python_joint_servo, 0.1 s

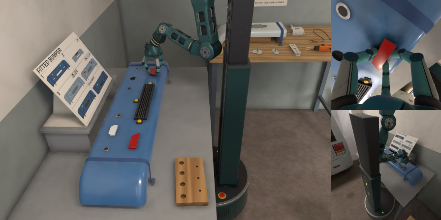R joints 32 -20 129 21 -74 150, 304 -94 131, 2 0 -100, -100 2 -2, 35, tips 0 -32 153, 19 11 150, -21 12 151. Torso joints 806. Base. Camera 72 1341 845, 11 -82 -56, -99 -9 -6
arm.servo_j([0.557, -0.343, 2.250, 0.358, -1.287, 2.615])
arm.gripper.move(0.035)
arm.move_thumb(0.000, -0.032, 0.153)
arm.move_index(0.019, 0.011, 0.150)
arm.move_middle(-0.021, 0.012, 0.151)
torso.move(0.806)
base.move(0.000, 0.000, 0.000)

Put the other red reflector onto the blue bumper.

arm.gripper.move(0.037)
arm.move_index(0.020, 0.011, 0.150)
